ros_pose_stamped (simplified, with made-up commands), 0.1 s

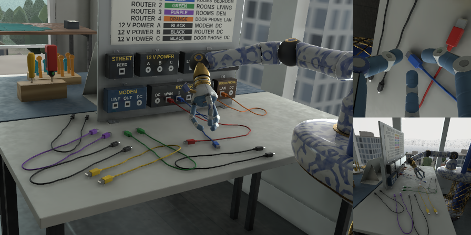R 392 326 866, -69 16 -70, 69 -13 -71, 29, tips 0 -22 146, 20 11 146, -20 11 147. Base. Camera -709 979 1315, 85 -41 -32, -41 -91 7
pose: {position: {x: 0.3920, y: 0.3256, z: 0.8661}, orientation: {x: -0.714, y: -0.584, z: 0.236, w: 0.306}}
gripper: {position: 0.0291}
thumb: {thumb_x: 0.0000, thumb_y: -0.0224, thumb_z: 0.1465}
index: {index_x: 0.0197, index_y: 0.0112, index_z: 0.1464}
middle: {middle_x: -0.0196, middle_y: 0.0113, middle_z: 0.1469}
base: {forward: 0.0000, left: 0.0000, turn_left: 0.000}

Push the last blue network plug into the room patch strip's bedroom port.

pose: {position: {x: 0.3881, y: 0.3257, z: 0.8553}, orientation: {x: -0.706, y: -0.596, z: 0.240, w: 0.297}}
gripper: {position: 0.0289}
index: {index_x: 0.0200, index_y: 0.0119, index_z: 0.1458}
middle: {middle_x: -0.0201, middle_y: 0.0113, middle_z: 0.1468}
base: {forward: 0.0000, left: -0.0001, turn_left: 0.000}
